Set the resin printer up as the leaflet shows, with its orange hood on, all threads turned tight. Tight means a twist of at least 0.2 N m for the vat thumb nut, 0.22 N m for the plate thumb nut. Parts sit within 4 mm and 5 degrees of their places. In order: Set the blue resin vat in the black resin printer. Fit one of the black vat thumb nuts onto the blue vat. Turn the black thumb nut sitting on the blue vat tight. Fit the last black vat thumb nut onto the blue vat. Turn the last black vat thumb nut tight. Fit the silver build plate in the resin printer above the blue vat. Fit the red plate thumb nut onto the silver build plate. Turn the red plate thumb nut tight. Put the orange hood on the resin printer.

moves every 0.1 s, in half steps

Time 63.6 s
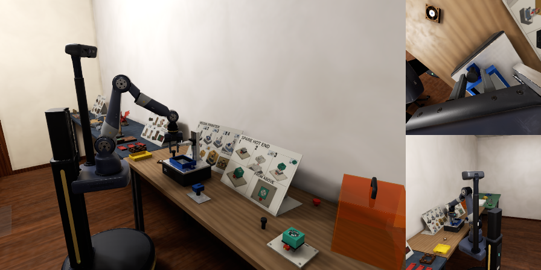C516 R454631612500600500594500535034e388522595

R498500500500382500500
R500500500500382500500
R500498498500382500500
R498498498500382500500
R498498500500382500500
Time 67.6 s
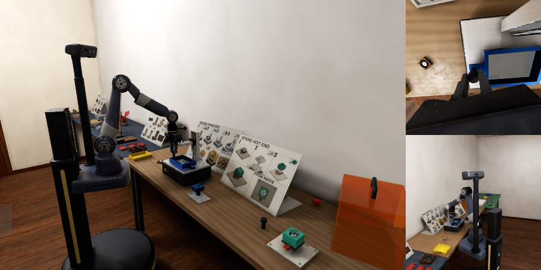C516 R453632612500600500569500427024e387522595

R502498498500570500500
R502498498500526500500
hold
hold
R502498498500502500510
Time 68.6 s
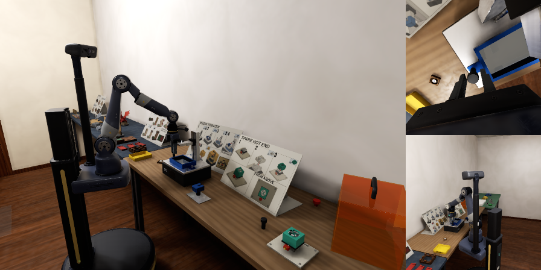C516 R453632611500600500545500411034e388522595

R500500500500406500500
R500500500500386500500
R498498500500382500500
R498498498500382500500
R500500498500386500500
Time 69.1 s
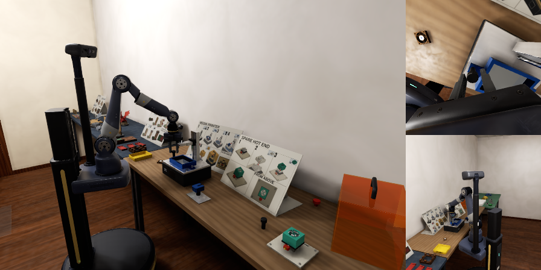C516 R453632611500600500600500491034e388522595

R500500500500384500500
R500498500500380498500
R498498498500384498500
R498500498500384500500
R500500500500384500500
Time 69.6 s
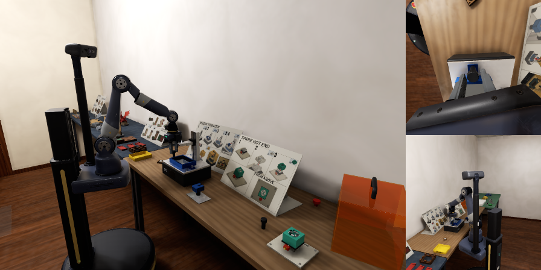C516 R453632611500600500552500585034e387522595

R500500500500382500500
R498498498500384500500
R498498498500384500500
R500500500500384500500
R500500500500382500500
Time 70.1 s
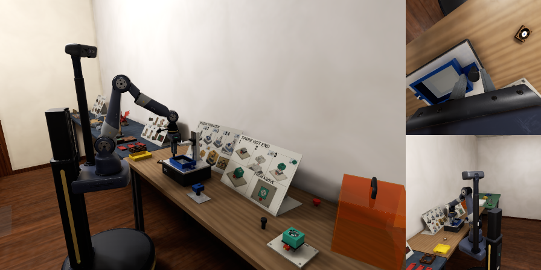C516 R453632612500600500447500585034e388522595

R500500498500382498500
R500498498500382498500
R498498500500384500500
R498500500498384500500
R500500498500382498500
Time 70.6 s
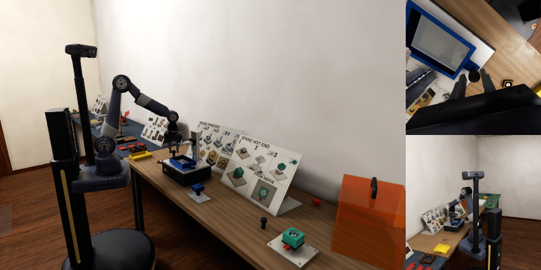C516 R453632612500600500401500489034e388522595

R500498498500384498500
R498498500500386500500
R498500500500382500500
R500500500500382498500
R500500498500392498466
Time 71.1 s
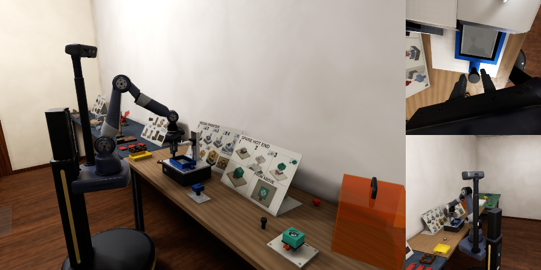C516 R454632612500600500467500406034e388522595

R498498498500434500500
hold
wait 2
R500498498500500500500
hold
hold
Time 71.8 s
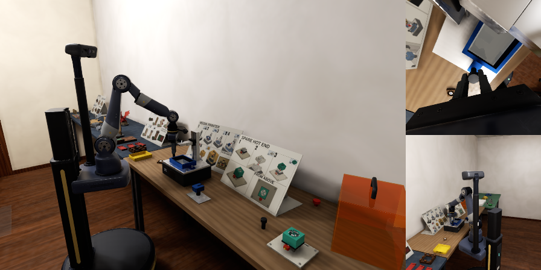C516 R453632612500600500496500400024e388522595

R500498500500548500500
R500498500500598500500
R500498500500612500500
R500498500500614500500
R500498500500614500500
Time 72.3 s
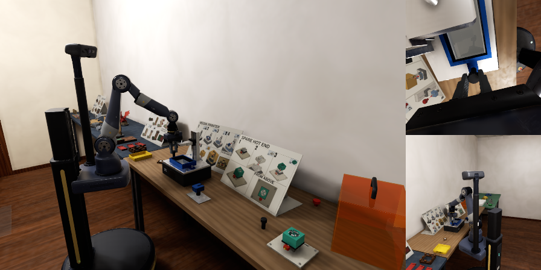C516 R453632611500600500419500441024e388522595

R500498502500614500500
R502498502500616500500
R502498502502616500500
R502498502502616500500
R504498502502616500500
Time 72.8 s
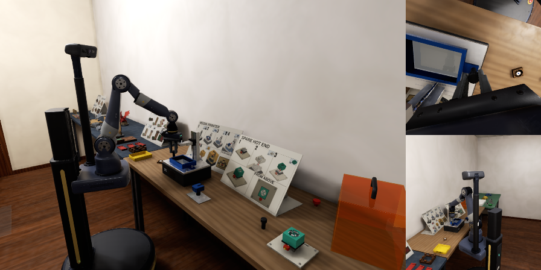C516 R453632611500600499410500545024e387522595

R504498502502616500500
R506498502502616500500
R506498502502612500500
R506498500502616500500
R506498500502614498500
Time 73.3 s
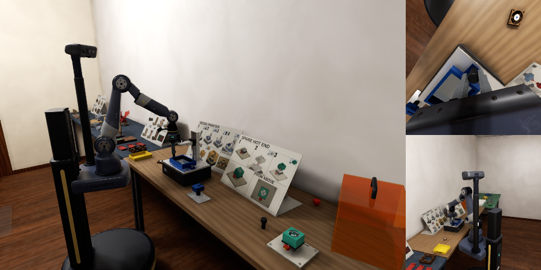C516 R452632612499600499498501600024e388522595

R506500500502614498500
R506498498500616498500
R506498498500618498500
R506498496500614498500
R506498496500614498500
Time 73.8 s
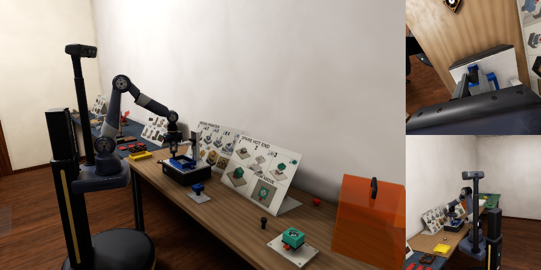C516 R453632612499600500588501548024e388522595

R506498496498614498500
R504498496498616498500
R504498494500612500500
R502498494500602500500
R502498496498578500500
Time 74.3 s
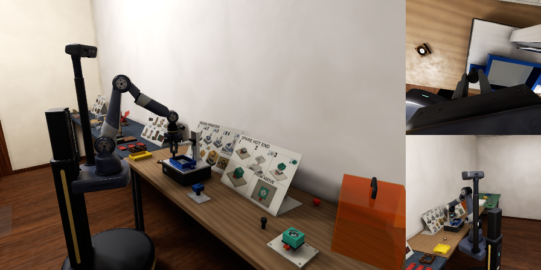C516 R453632612499600501587501452025e388522595

R502498496498552500500
R502498498500528498500
R504498498500512498500
hold
hold
